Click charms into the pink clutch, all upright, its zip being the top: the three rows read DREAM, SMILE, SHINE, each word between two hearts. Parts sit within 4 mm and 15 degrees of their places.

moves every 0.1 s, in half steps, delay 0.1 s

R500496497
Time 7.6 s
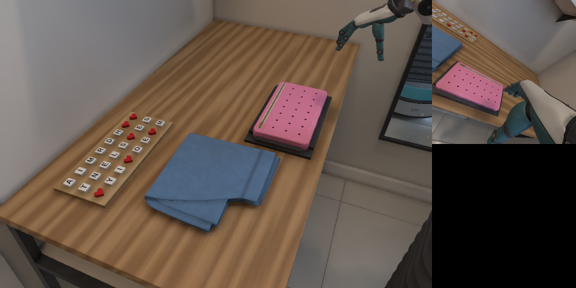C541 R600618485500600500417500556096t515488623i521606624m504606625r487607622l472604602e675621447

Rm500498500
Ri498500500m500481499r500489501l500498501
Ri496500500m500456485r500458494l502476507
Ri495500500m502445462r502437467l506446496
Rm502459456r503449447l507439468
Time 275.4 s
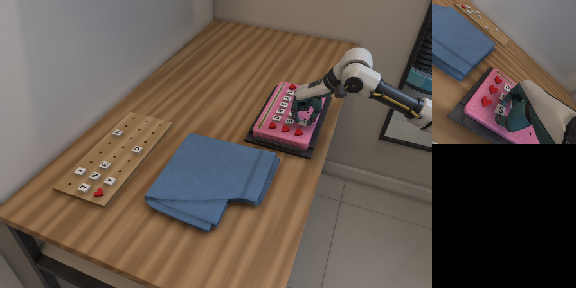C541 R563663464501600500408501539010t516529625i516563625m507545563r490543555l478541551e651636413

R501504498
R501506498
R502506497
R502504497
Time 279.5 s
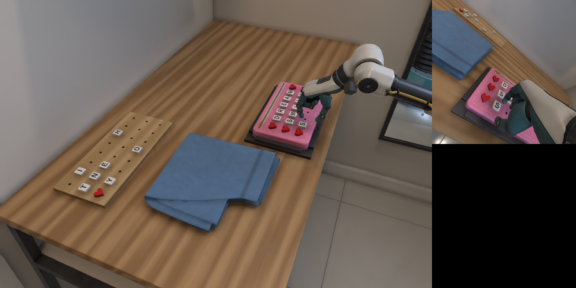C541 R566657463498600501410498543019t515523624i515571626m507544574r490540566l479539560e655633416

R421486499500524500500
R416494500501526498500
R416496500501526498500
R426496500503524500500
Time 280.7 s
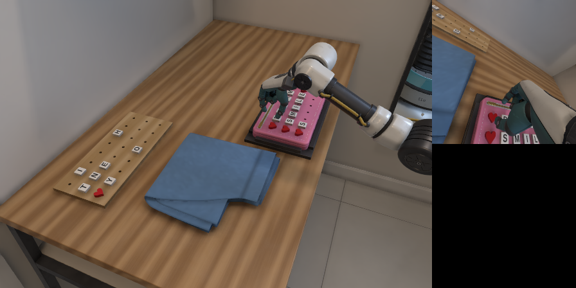C541 R539655464499600501426499567018t515523624i515570626m507544574r490540566l479539560e615631396

B501499501
B506495505
B513489510
B520483515
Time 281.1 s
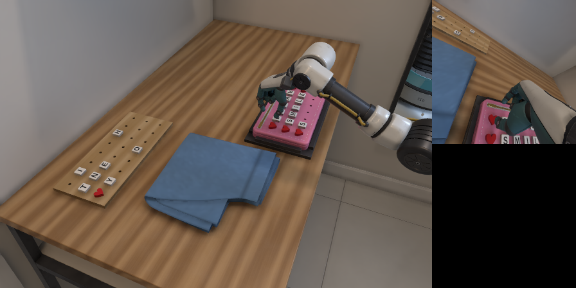C541 R536654463499600501425498566018t515523624i515570626m507544574r490540566l479539560e614631397

B527478519
B533474524
B537470528
B541467531
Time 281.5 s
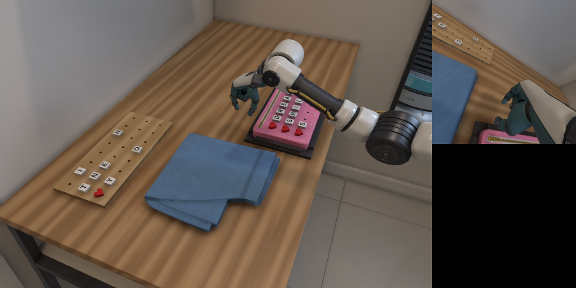C541 R515655467499600501421498561018t515523624i515570626m507544574r490540566l479539560e598630404

B544464533
B546463534
B548462535
B548462535
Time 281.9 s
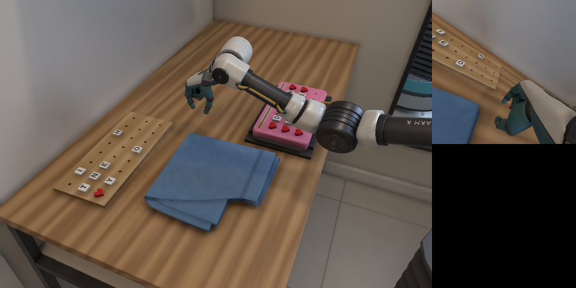C541 R481655468499600501415499553018t515523624i515570626m507544574r490540566l479539560e572631414

B547463535
B543465533
B540468530
R507492498 B536471527
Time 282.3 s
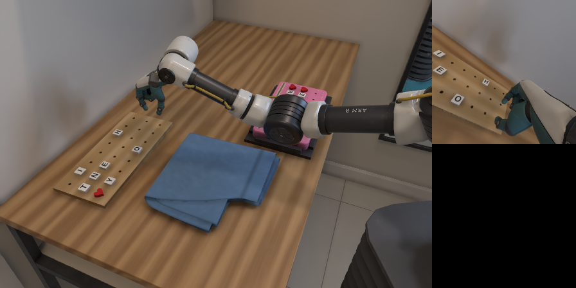C541 R444655466499600501410499543018t515523624i515570626m507544574r490540566l479539560e536631422

B531475523
B525480519
B518486513
B511490509
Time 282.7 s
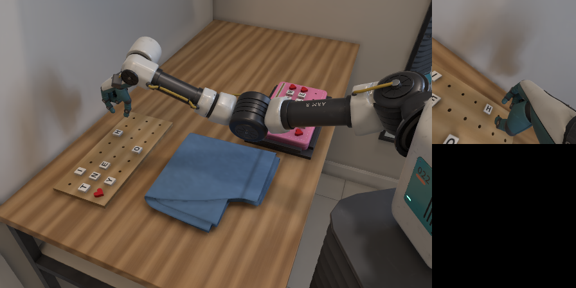C541 R425655463499600500408499538018t515523624i515570626m507544574r490540566l479539560e522631424

hold
hold
hold
hold
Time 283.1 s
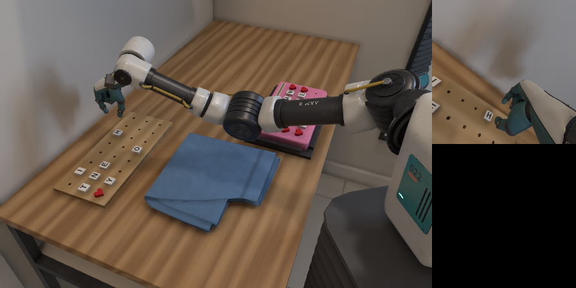C541 R423654462499600501407498538018t515523624i515570626m507544574r490540566l479539560e518631425

hold
hold
hold
hold
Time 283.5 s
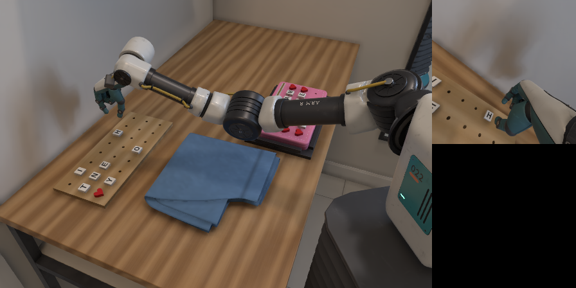C541 R423655462499600500407499538018t515523624i515570626m507544574r490540566l479539560e517631425

hold
hold
hold
R503516500
R503534500
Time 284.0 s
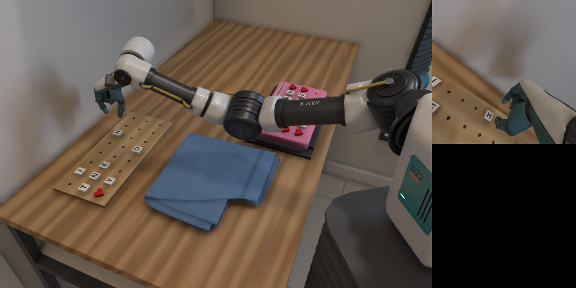C541 R423655462499600501407499538018t515523624i515570626m507544574r490540566l479539560e517631425

R503550500
R503548500
R504548501
R503546500
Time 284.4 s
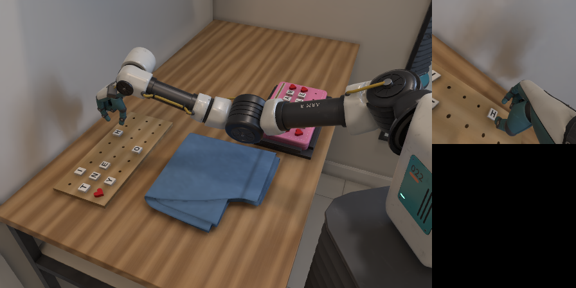C541 R423663463499600500407499538018t515523624i515570626m507544574r490540566l479539560e519634425

R504538498500500500500
R504528498
R504514498
R504506498
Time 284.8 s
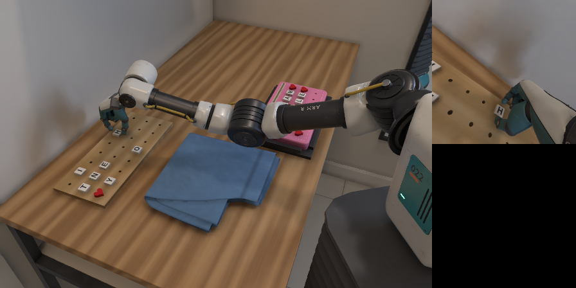C541 R423672463499600500407499538018t515523624i515570626m507544574r490540566l479539560e520636424

hold
hold
hold
Rt500504500i500494500
R503498500
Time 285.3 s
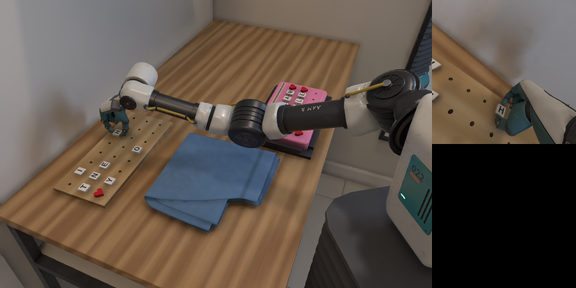C541 R423673463499600500407499538018t515524624i515570626m507544574r490540566l479539560e520636424

Ri500494500
Rt500504500i500493500
R504498498t500504500
Rt500499500i501492499
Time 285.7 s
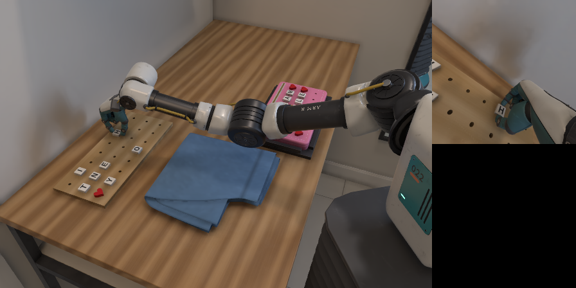C541 R422673463499600500407499537012t515527624i515565626m507544574r490540566l479539560e520636424

Rt501503499i501494498
R504496498t501508498i502491497m500500498r500501498l500501498
R505488496t501511497i501491497m500500497r500500497l501500497
R504478498m500500497l501501497
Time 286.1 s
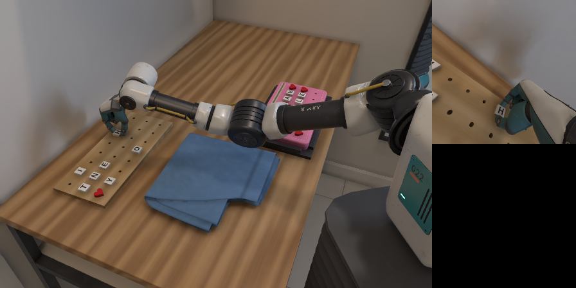C541 R423673463499600500407499538011t515526624i516562626m507544573r490540566l479539559e520636424

R504464498t501510498m500500497r500500497l501501497
R506452499500498500500t501509498m500500497r500500497
R518444499500494500500
R533440502500488500500m500500497r499500497l500500498
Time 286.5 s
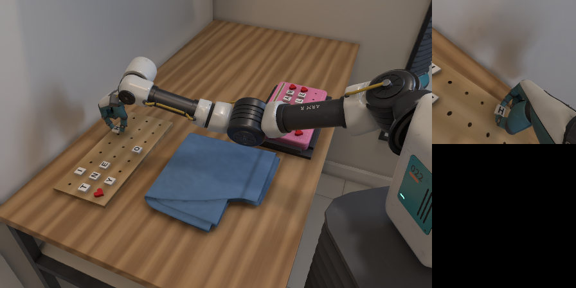C541 R423668463499600500407499537010t515527624i515562626m507544570r491540562l479540556e519635425

R555446506500480500500
R570452509500472500500m500500497r500501497l500500498
R580466509500468500500
R578474508500468500500m500500497r500501498l500501498
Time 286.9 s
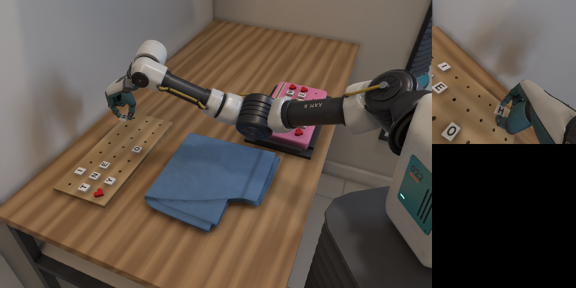C541 R431658464499600501403498526010t515527624i515562626m507544566r490540559l479540553e528638435

R565484506498474499500
R548492503498480499500
R527496500m499501499r500501499l500501499
hold
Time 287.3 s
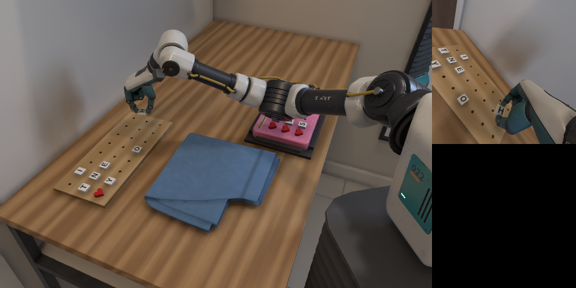C541 R445655465499600501400499507010t515527624i515562626m507544564r490541557l478541552e544635452

hold
hold
hold
B498501498
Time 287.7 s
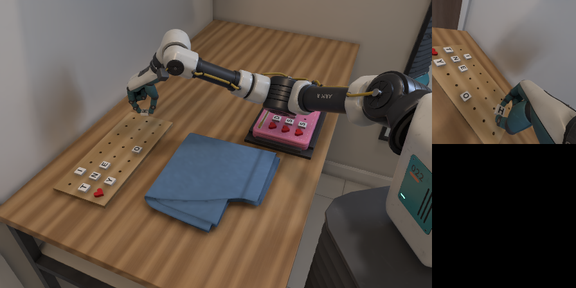C541 R445655465499600500400499506011t515527624i515562626m506545563r490542556l478542551e544635453

B491505494
B482511488
B472517481
B463523474
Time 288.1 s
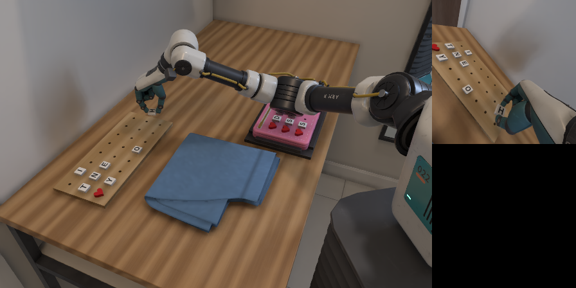C541 R453656468499600500400499509011t515527624i515562626m506545563r490542556l478542551e551635453

B456527469
B451531465
R500500497 B446534462
B444536460
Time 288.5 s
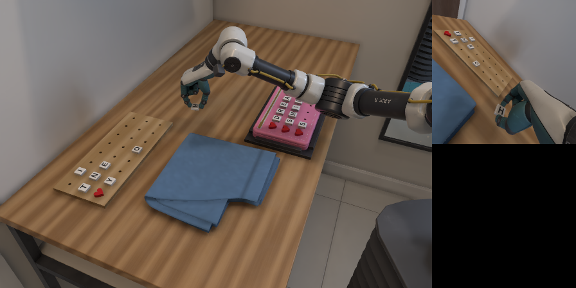C541 R487655473499600500402499518011t515527624i515562626m506545563r490542556l478542551e580635450

B444536460
B444535460
B447534462
B450532464
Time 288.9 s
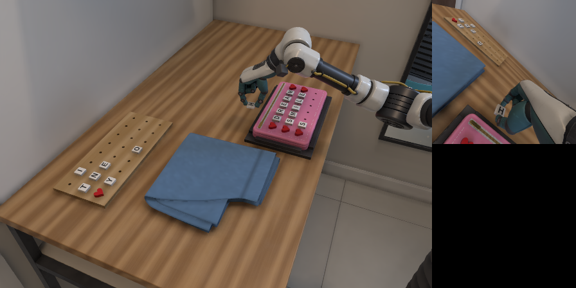C541 R529655475499600501405499530011t515527624i515562626m506545563r490542556l478542551e618635441

B456527469
B463523474
B472518479
B480512485
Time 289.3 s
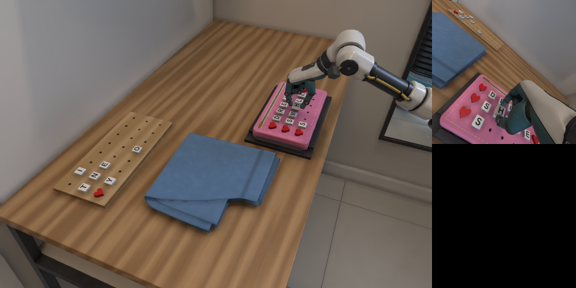C541 R563654473499600501408499539011t515527624i515562626m506545563r490542556l478542551e652635429

B490506493
hold
hold
hold
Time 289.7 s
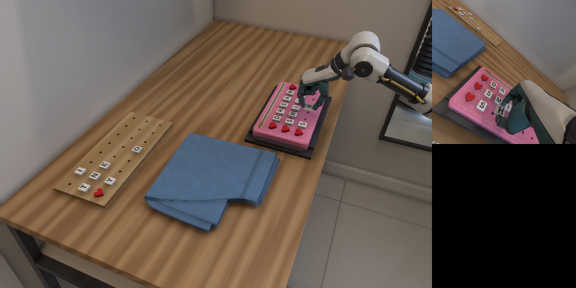C541 R567655473499600500408499540011t515527624i515562626m506545563r490542556l478542551e656635427

hold
hold
R507516498500502500500
R504536501498502499500
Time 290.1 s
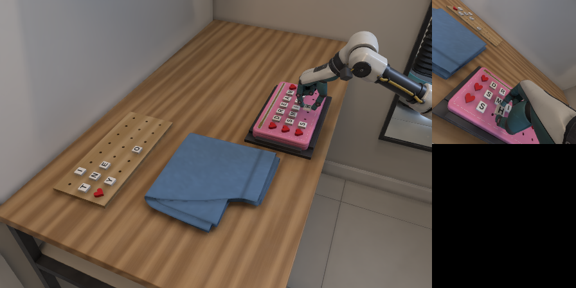C541 R567655473499600501408499540011t515527624i515562626m506545563r490542556l478542551e656635427

R504540501
R503520500
R502506497
R502498497
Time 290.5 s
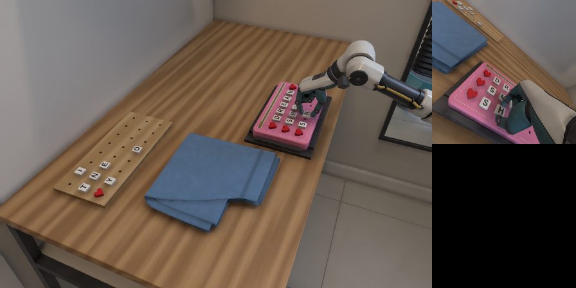C541 R567662473500600500409500541011t515527624i515562626m506545563r490542556l478542551e657637426

hold
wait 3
R500496497
hold
hold
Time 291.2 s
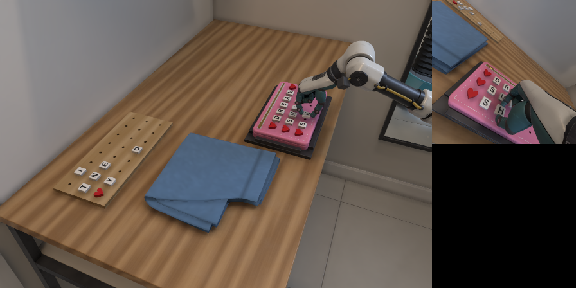C541 R567662473500600500409500541011t515527624i515562626m506545563r490542556l478542551e657637426

hold
R500498500
R499500502
R500502500
R501502498
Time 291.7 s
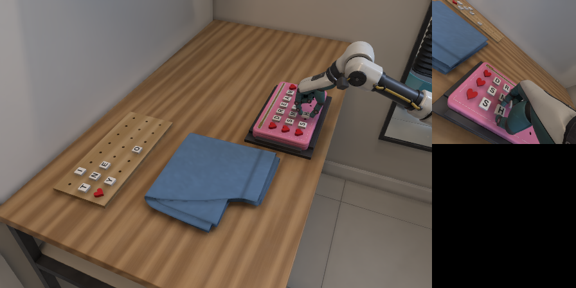C541 R567663473500600500409500541011t515527624i515562626m506545563r490542556l478542551e656638426

R502504497t502510498i501492498r499501500
R502506497
R501506498
R501504498
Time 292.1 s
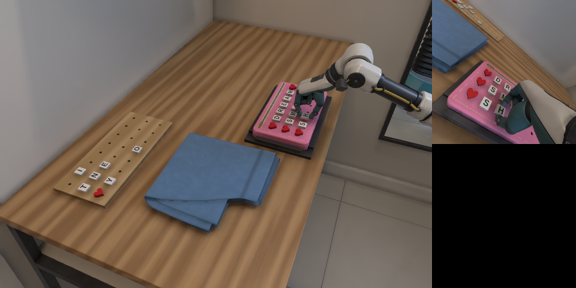C541 R567664473500600500409500541011t516528624i515562626m506545563r490543556l478542551e656638425

hold
hold
hold
Rt500505499i500496499
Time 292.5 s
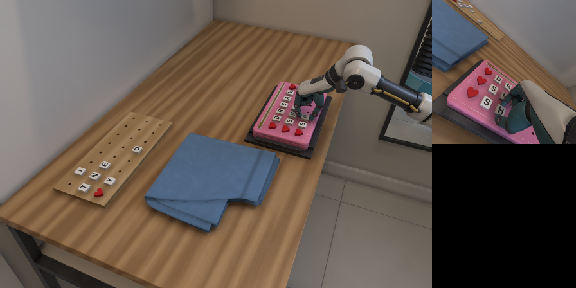C541 R567665474500600500409500541011t516528624i515562626m506545563r490543556l478542551e656639425

Rt500501500i500500501
Rt500498500i500502500
Rt500496500i500504500
Rt500494500i500508499m500500502r500499502l500499501
Rm500500504r500499504l501498505
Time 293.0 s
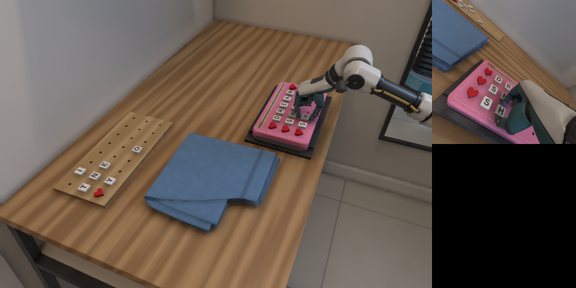C541 R567665473500600500409500541015t516524624i515564626m506545563r490543556l478542551e656639425

Rt499500500m500499504l500499503
Ri499508500m500499507r500499506l501499505
R501490498m500500504l501499504
R501476498i499508501m500501504r500499504
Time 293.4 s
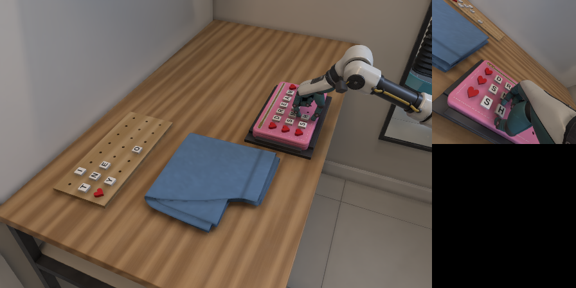C541 R567665473500600500409500541017t515523625i516566624m506544569r490541562l478540556e656639425

R508470496t500501500i498509501m500500502r500500502l500499502
R523472492502502501500m500500502r500500502
R537488487i500499500m500500502l500500501
R537496487502500501500i501496500m500500502
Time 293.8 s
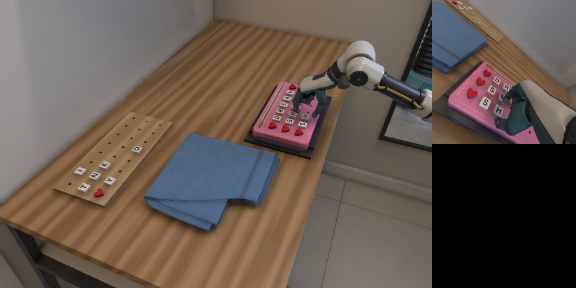C541 R569661473500600500409500542021t515524625i514575625m506544572r490541565l478539559e663635429

R524500488i501495500
R512500491
hold
R501496498
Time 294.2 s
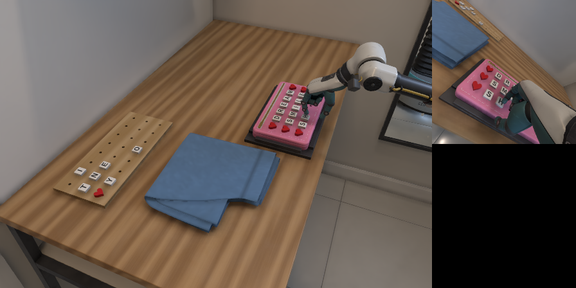C541 R573662471499600501409499541018t515524625i515571625m506544574r490541566l478539559e669631431

hold
hold
hold
R502510497
R502524497
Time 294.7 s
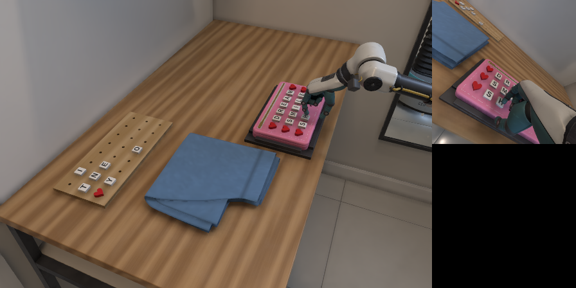C541 R573662471499600501409499541018t515524625i515570625m506544574r490541566l478539559e669631431

R502532497
R504538498
R504536498
hold
